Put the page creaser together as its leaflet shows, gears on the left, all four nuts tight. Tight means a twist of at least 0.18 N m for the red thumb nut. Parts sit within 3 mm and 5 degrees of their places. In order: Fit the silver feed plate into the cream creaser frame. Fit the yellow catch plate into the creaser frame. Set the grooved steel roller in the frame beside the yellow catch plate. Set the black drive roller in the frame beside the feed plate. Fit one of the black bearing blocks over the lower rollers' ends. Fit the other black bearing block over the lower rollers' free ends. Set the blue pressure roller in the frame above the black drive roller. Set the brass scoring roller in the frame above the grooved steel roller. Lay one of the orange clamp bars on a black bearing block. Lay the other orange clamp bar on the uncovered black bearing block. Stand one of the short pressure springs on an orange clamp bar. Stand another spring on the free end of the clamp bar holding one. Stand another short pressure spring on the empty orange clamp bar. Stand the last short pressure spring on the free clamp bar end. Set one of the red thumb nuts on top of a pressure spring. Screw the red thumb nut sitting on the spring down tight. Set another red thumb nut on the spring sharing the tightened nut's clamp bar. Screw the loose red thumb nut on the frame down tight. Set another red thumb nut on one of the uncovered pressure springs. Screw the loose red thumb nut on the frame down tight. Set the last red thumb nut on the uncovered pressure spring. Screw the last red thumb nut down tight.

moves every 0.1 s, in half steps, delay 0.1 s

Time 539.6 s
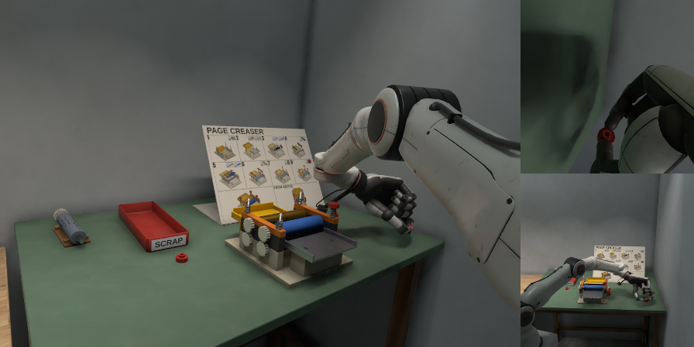C512 R613577460570552451557500582008t524545655i525585657m509564589r486561580l468559573e553504364

R500516497t501503499i501496498
Ri501497498m500499502r500499502l501500502
Rm500499504r500498503l501499503
Rm500499504
Rm500499503r500499502l501499502
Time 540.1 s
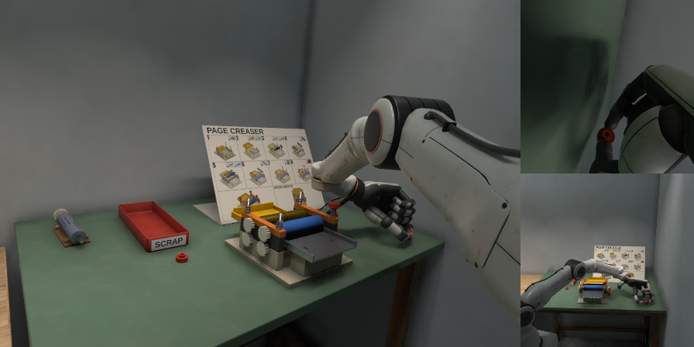C512 R613581459571550451557500582008t525545655i526585657m509563592r486560582l469558575e552507365

hold
R502498497
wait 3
R500500497
R500504497
R500506497
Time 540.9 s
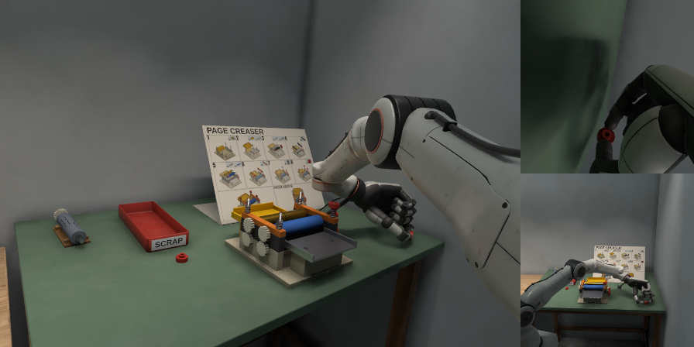C512 R614581459571550451557500582007t525545655i526585656m509562594r486559584l469558576e553507365

R498504499
R498502499
R500502497
hold
R500500497
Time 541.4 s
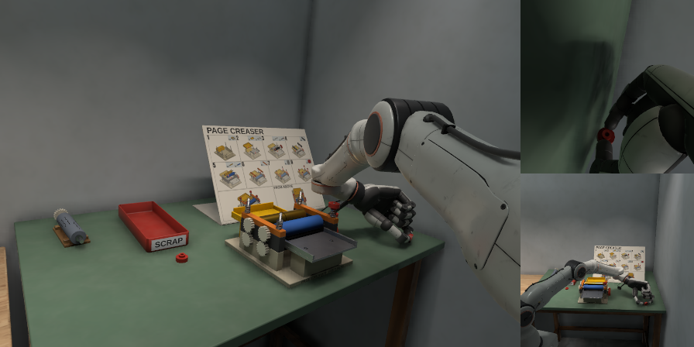C512 R614583459571550450557500582007t525545655i526585656m509562594r486559584l469558576e552508366

R498502499
hold
R500502497
hold
R500498497
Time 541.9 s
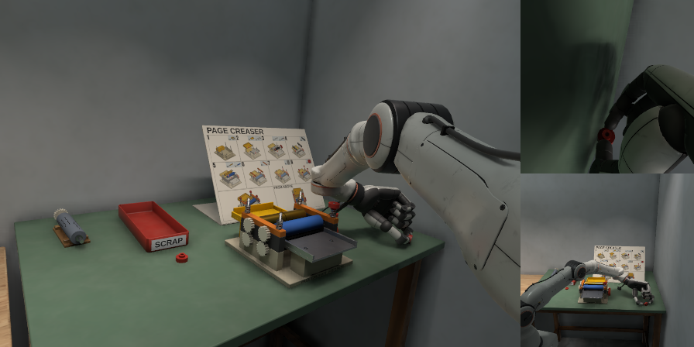C512 R614584459571550451557500582007t525545655i526585656m509562594r486559584l469558576e552509366

hold
hold
Rm500501499r499500499l500500499
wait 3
R501498498t500502499i500498499
Rt500499500i500501500
